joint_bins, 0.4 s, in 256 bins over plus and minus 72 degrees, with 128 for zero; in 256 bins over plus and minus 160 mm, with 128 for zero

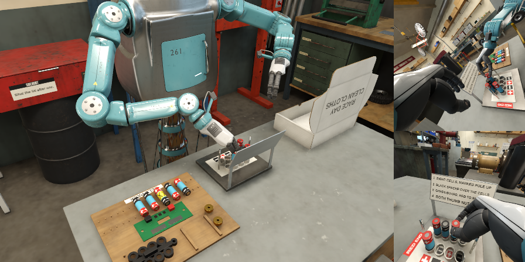R joints 39 36 -69 112 12 -56 98, 448 -37 959, 8 57 -82, 99 -14 -1, 5, tips 16 33 124, 17 63 125, 7 44 63. L joints 36 68 -47 128 69 -33 -1, 415 165 1084, 24 -31 -92, -56 73 -39, 30, tips 15 -24 124, 24 -69 125, 6 -69 125. Torso joints 424. Base. Camera 994 -622 1557, -66 51 -55, 61 79 0

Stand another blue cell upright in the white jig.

126 127 128 124 125 131 128 0 129 129 129 128 128 128 128 129 127 128 128 128 128 128 128 128 80 128 128 128 128 128 128 128 128 128 128 128 128 128
